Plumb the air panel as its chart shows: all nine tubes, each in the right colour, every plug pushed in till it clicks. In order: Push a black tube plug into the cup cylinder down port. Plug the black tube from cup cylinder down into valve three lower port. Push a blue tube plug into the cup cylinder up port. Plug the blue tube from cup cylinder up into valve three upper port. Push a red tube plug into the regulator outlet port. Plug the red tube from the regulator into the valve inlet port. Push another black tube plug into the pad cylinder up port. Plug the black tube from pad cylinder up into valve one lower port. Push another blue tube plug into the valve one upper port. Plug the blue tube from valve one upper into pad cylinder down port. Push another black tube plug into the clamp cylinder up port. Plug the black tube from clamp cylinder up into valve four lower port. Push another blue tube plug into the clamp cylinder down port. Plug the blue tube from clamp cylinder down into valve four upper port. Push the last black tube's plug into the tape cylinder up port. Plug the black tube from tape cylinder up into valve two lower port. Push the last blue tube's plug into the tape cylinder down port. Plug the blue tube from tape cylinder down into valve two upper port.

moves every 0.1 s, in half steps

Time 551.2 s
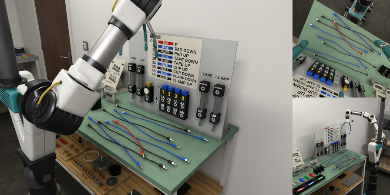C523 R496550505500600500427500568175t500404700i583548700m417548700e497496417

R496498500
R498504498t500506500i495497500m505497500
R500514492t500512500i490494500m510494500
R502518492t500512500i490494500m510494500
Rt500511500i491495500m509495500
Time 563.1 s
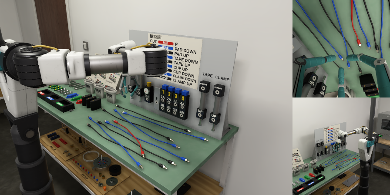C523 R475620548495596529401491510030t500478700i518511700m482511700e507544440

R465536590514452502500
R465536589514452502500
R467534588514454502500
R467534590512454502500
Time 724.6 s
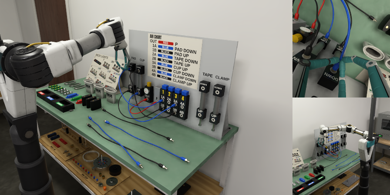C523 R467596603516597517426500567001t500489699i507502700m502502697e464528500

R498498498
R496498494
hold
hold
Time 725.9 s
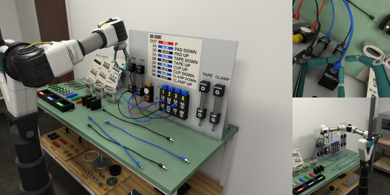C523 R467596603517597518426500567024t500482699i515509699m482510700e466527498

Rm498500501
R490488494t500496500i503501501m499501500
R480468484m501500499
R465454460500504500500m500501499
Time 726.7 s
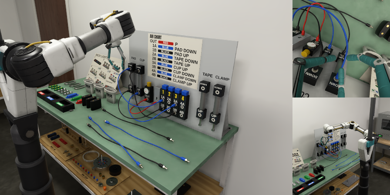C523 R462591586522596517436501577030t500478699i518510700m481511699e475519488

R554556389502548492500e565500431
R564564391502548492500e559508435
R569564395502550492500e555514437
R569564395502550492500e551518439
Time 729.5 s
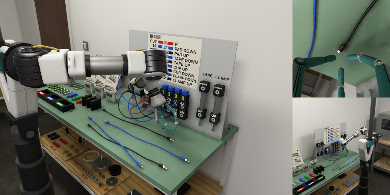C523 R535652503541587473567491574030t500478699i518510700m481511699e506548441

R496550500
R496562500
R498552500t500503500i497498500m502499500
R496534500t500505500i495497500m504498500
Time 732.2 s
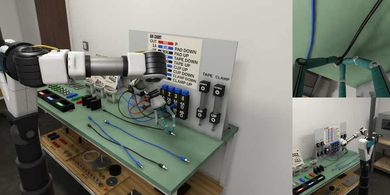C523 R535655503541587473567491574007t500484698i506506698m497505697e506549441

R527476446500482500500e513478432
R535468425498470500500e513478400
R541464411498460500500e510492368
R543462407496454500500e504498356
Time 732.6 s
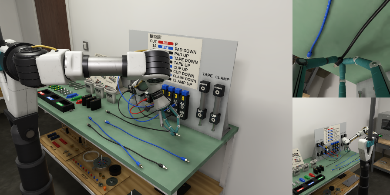C523 R540651495544587477558492581007t500484698i506506698m497505697e509546426

R543464407498452500500e494504348
R543462411496450500500
R547462413496450498500
R553460417496450498500e466506362
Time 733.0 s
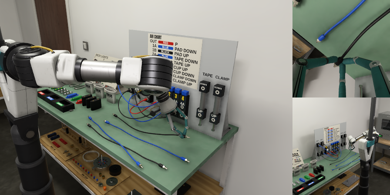C523 R550644479549587490530494595007t500484698i506506698m497505698e507546402

R559462421498450498500i486486492
R567460427498452500500
R575460435498452498500
R579462441496450498500
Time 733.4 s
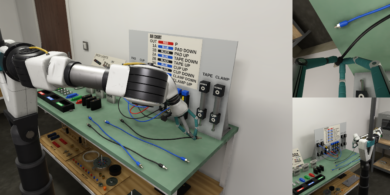C523 R561638467550587503503495600007t500484698i506506698m497505697e500547381

R583464447496450498500
R585462451496450498500
R587462457498450498500
R590462465498450498500
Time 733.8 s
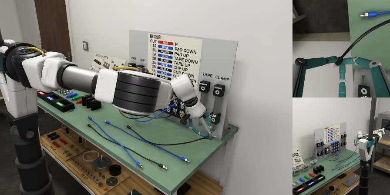C523 R573634460548587514478497597007t500484698i506506698m497505697e495547372

R574466493498450498500
R544478531496450498500
R507492568496450500500e523484546
R481500588496450498500e525482550
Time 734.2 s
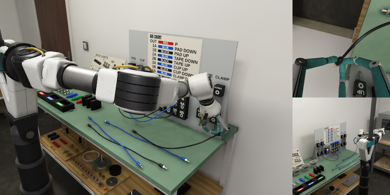C523 R585630463542587527448498585007t500484698i506506698m497505697e497546374

R465506598496454498500
R458512607496458498500
R466516610498468500500
R482518608
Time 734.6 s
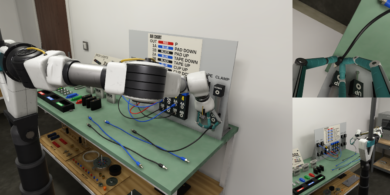C523 R579632480534587535428500570007t500484698i506505698m497505697e501543383

R501516592
R513512570
R517506542
R510502520
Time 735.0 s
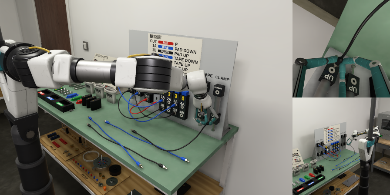C523 R580635494533587536426500567007t500484698i506505698m497505697e505543395

R504498508
hold
Rt500515496i485485492m515488492
hold
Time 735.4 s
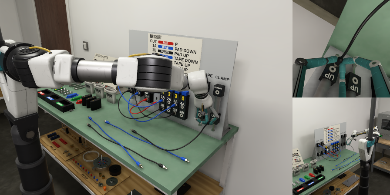C523 R581635495533587536426500568007t500483698i506505698m497505697e506543397

hold
hold
R494496498
Rt500517494i485488491
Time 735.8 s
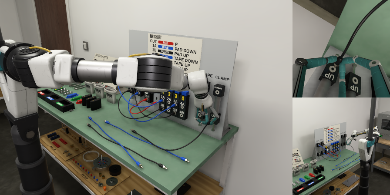C523 R581635495533587536426500568007t500483699i507504698m498504697e506543397

hold
hold
hold
R498496506502506498500
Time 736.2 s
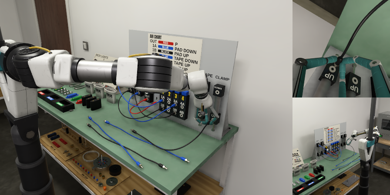C523 R581635495533587536426500568007t500483699i507504697m498505697e506543397

R502496510504512496500
R504498514
R504498514502508498500
R506496514
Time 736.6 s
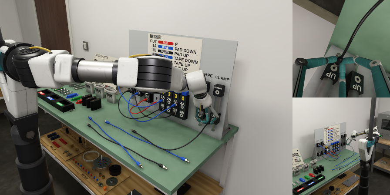C523 R582635496536586536430500571007t500483699i507504697m498505697e506544398

R506496512
R508496512
R508496512e504498522
R508496514e504494524
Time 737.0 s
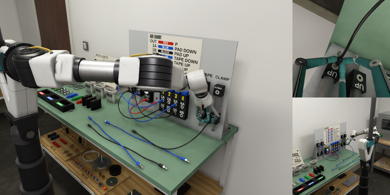C523 R584635498536586535431500572007t500483699i507504697m498505697e507544401

R508496514
Rt500518494i480486490m516487491
R502496510t500521493i477485488m519485489
Rt500523491i474484486m521483487
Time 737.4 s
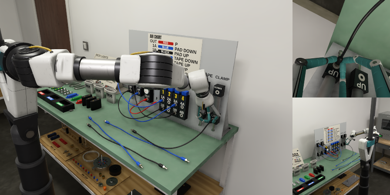C523 R586635499536586535431500572007t500483699i508504697m500505697e507543403

hold
Rt500523492
Rt500522492
R496496504t500511496i486492494m511491494
R494496500t500500499i500500501m500500501
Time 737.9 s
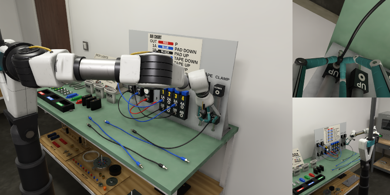C523 R586635500536586535431500572007t500483698i508505697m500505697e507543403

R492496500t500499500i501500500m499501500
R492496498t500499500i501501500m499501500
Rt500499500i501501499m498501499
Rt500498500i502501500m498501500
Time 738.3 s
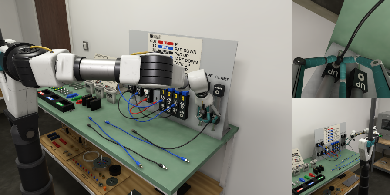C523 R585635500537586535431500572012t500481698i510506698m498506697e507543402

R494496496496498504500t500497500i503501500m497502500
R492496492488496510500i503501500m497502500
R490496490480494518500t500499501i505503501m490504502
R486496490476492522500i505503501m489503502
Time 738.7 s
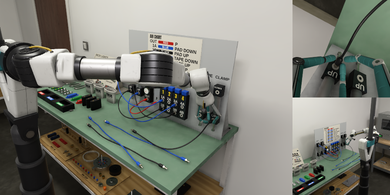C523 R585635498533588533430500571018t500478698i513507698m494508697e507542405

R486496490476492522500t500501501m490502502
R486496490476492522500i503502501m494501501
R486496490480494518500t500504500i498499501m503497500
R490498492486496512500t500505500m504497500
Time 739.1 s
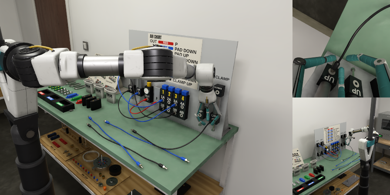C523 R582635496519596521426500567027t500479699i517510699m483510699e508540414

R494498494t500505500i496498500
Rt500505500i496497500m504498500
R500496496t500505500i496498500m504498500
Rt500505500i496498500m504498500
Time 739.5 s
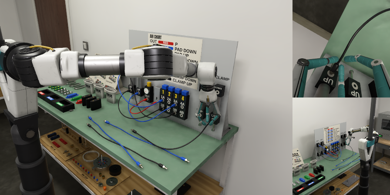C523 R582635495516597518426500567014t500486699i512507699m489506699e508540416

Rt500505500i496498500m504498500
R498498500t500505500i496497500m504498500
R498496500t500505500i496497500m504497500
Rt500506499i495497499m504497500
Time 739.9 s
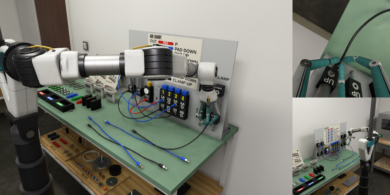C523 R582636495516597518426500567008t500490700i510506700m493505700e508540416

R498494502t500504499i494496499m504496500
R500492504t500502499i494496499m505496499
R502492506i494496499m506495499
R504492510t500503499i493495499m506495499
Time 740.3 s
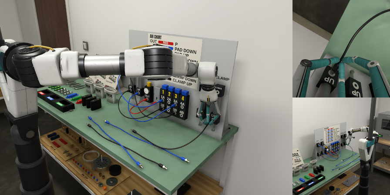C523 R582635495516597518426500567005t500489701i507505701m495504701e508540417

R506494514m506495499
R508494514i492495499
R508494516t500511496i487492494m510492494
R508494516t500526489i467482482m528481483
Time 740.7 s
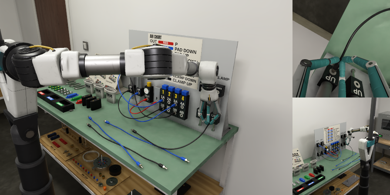C523 R583635496516597517426500567002t500489701i507503702m500503700e508541420

R508494516t500523491i471484485m523484487
R508492518t500516494i478489489m515488492
R510492520t500510497i485493494m507492497
R512492524
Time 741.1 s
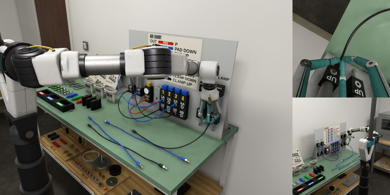C523 R584635496516597517426500567003t500490700i509503702m503503699e508541421

R508494520
R502494514i482493493e500496508
R496496508
R492496504
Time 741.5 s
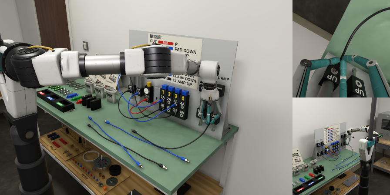C523 R584635496516597517426501567005t500490700i511503703m504504699e508540422

R492496502
hold
hold
hold
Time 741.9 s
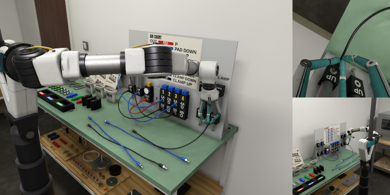C523 R584635496516597517426500567004t500490700i510503703m503503699e508540420

R498492506
R498490510
R500490512
R502490514
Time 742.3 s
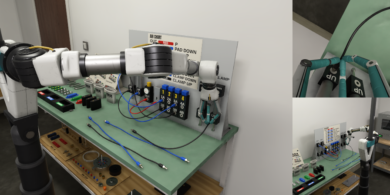C523 R584634496516597517426500567004t500490700i510503702m503502699e508540420

R506490516
R506490516
R506492520
R506496522
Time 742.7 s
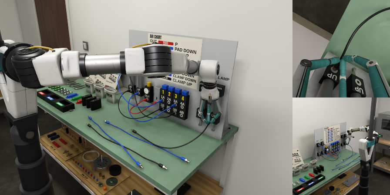C523 R584634497516597517426500567005t500490700i511503703m504502698e508540422

R508498520
R506500514
R506498512
hold
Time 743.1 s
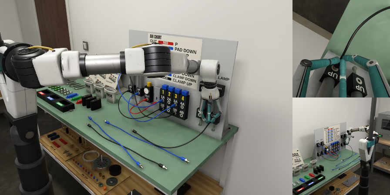C523 R585634498516597517426500567005t500491700i512503703m505502698e508540424

hold
R502498512
R496498508
R490498500
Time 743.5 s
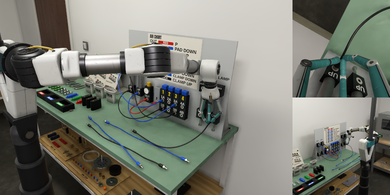C523 R585634498516597517426500567006t500491700i512503703m505502698e508540424

R488498496
R486500494
R488500494
hold
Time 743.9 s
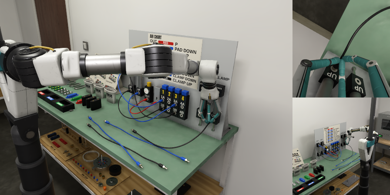C523 R584634497517597518426500567002t500491700i510503703m503500699e508540420

hold
hold
hold
Rt500507497i486494493m504496497
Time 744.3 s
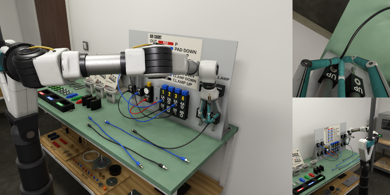C523 R584634497517597518426500567000t500491700i508503702m502500699e508540420

Rt500501499i494498496m496501499
Rt500495499i503503497m487507500
Rt500493500i506504498m485508501
R496496500t500493500m487507502
